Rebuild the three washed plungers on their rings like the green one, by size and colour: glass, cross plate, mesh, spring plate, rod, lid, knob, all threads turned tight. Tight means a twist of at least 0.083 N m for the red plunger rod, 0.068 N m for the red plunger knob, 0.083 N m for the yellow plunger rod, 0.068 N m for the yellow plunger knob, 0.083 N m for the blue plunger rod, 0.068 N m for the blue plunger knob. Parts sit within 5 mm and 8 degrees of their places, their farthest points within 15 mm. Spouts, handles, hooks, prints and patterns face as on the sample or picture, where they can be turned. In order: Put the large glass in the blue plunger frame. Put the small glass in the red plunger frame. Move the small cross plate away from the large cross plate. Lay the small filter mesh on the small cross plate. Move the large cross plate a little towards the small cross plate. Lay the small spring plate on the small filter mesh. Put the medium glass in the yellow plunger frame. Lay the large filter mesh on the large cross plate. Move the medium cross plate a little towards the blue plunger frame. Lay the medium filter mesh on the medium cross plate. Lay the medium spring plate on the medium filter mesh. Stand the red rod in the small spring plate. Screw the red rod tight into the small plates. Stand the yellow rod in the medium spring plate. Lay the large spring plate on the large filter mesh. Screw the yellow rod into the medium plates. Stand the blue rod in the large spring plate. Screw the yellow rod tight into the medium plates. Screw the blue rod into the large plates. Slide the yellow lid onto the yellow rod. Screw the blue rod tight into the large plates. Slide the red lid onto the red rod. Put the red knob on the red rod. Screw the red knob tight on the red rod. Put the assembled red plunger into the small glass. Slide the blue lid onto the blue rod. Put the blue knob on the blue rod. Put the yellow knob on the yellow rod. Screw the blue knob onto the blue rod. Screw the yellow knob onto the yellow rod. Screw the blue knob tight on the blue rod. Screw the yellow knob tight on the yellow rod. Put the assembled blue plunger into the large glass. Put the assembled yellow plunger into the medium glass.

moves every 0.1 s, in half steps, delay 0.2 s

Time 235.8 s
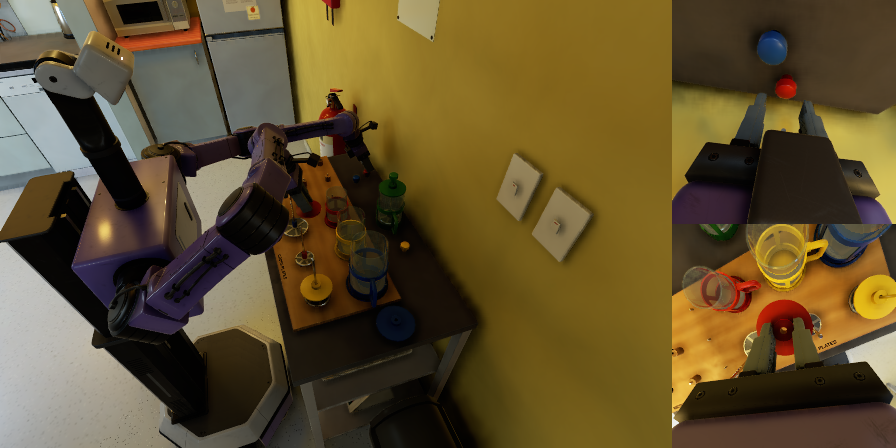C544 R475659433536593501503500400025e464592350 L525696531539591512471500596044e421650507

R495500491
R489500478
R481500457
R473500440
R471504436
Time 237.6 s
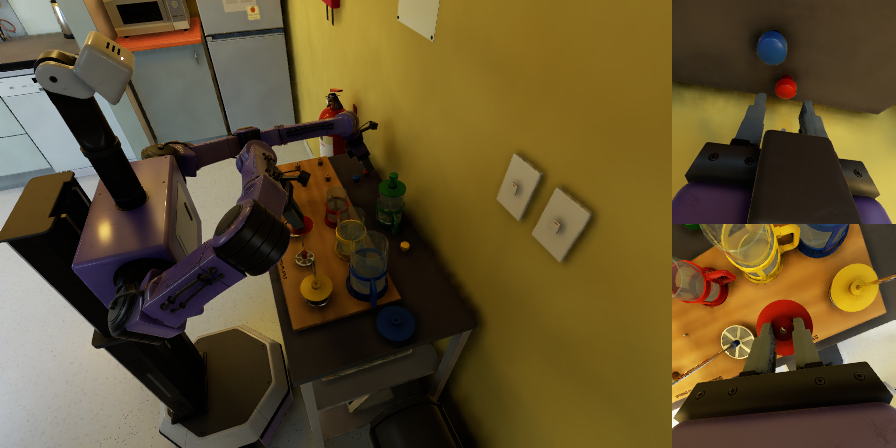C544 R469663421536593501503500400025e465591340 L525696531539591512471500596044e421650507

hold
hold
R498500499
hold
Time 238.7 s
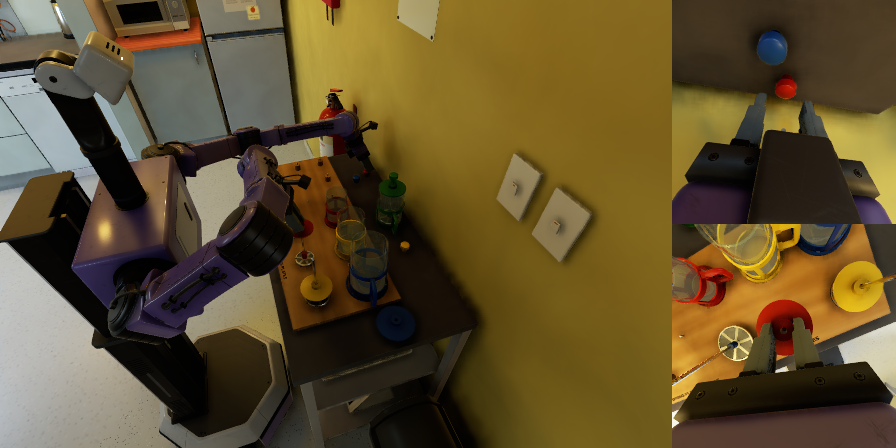C544 R469667421535593501503500400025e466593341 L525696531539591512471500596044e421650507

R500592500
R498574499
R498554499
R498530499
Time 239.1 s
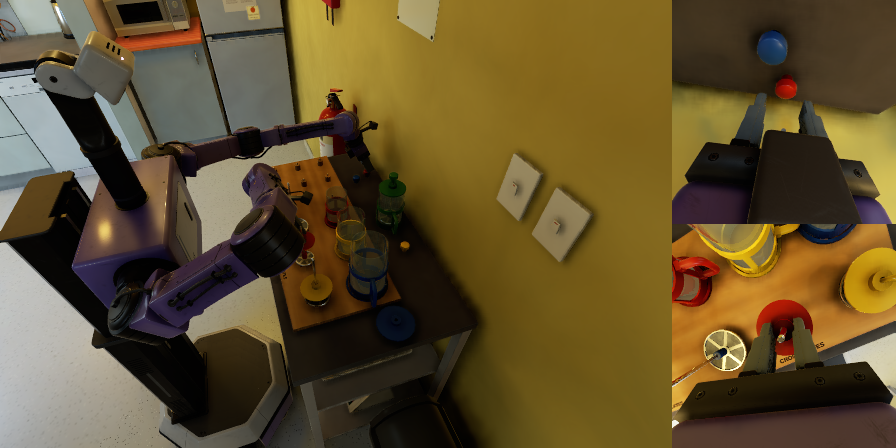C544 R469680421535593501503500400025e470599345 L525696531539591512471500596044e421650507

R500514500500500500510
hold
hold
hold
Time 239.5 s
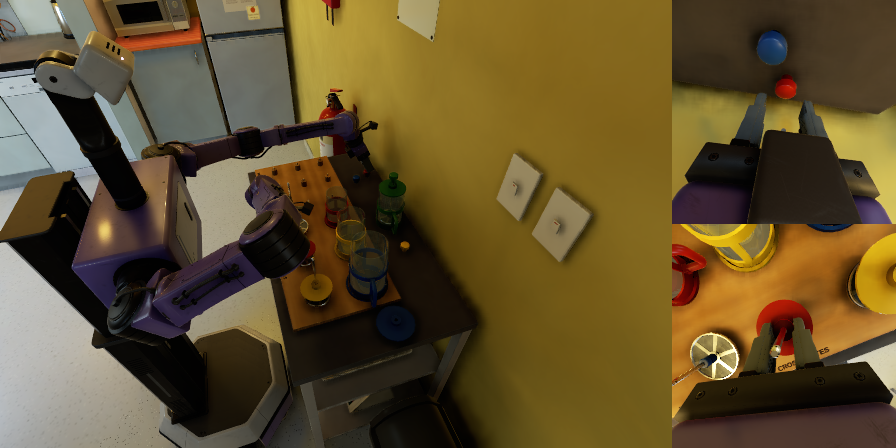C544 R469687421535593501503500400031e471602346 L525696531539591512471500596044e421650507

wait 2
R500486500 L500508500
R500468500 L500518500
R500434500 L500532500
R501404498500500500507 L500542500
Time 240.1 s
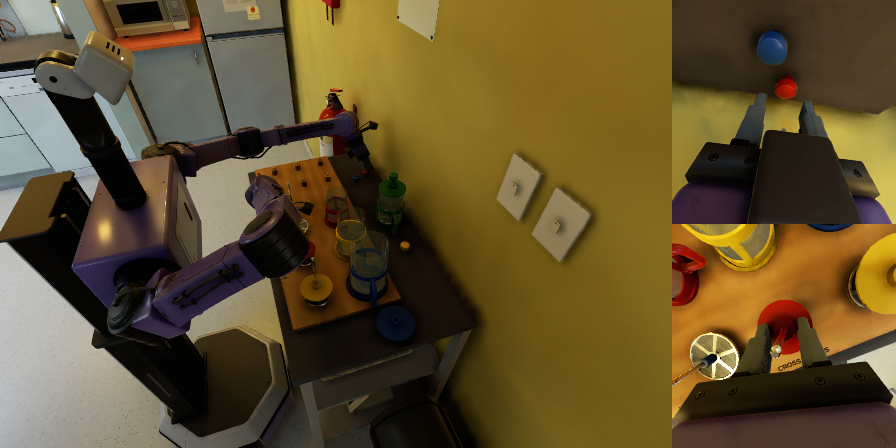C544 R469687421535594501503500400035e471602346 L525696531539591512471500596044e421650507

R503378492501496498500 L498540499
R511370480500492500500 L498534499
R526388452500480500500 L498520499
R542416421500470500500 L500510500500500500480
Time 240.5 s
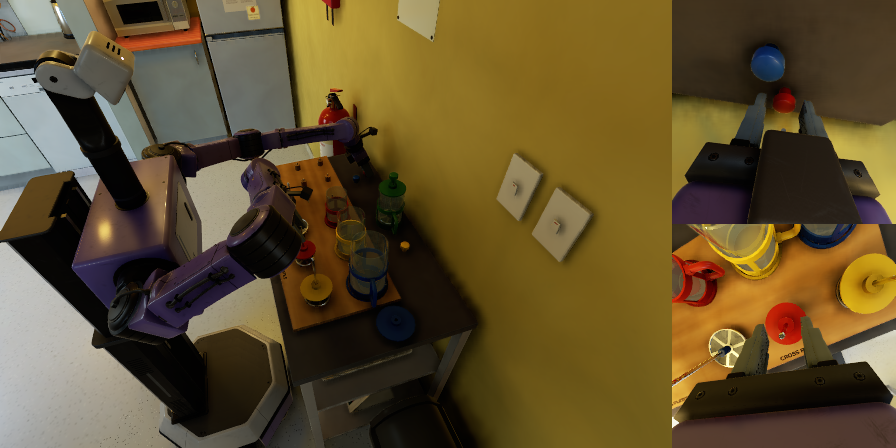C544 R470672420536593502504500400042e468596342 L525702531539591512471500596044e422652506

R561454398500460500500
R573482387500454500500
R583504387498450499500
R586516392498450499500
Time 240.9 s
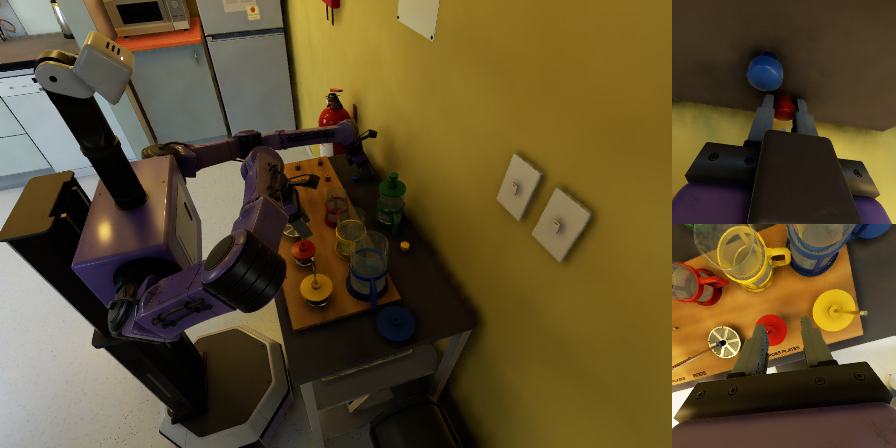C544 R477659409535593508520501402042e465593325 L525704531539591512471500596026e422653506

R591524399498450499500 L499500502500500500497
R596530402500450500500
R602534407500450500500
R605536413500450500500 L500496497
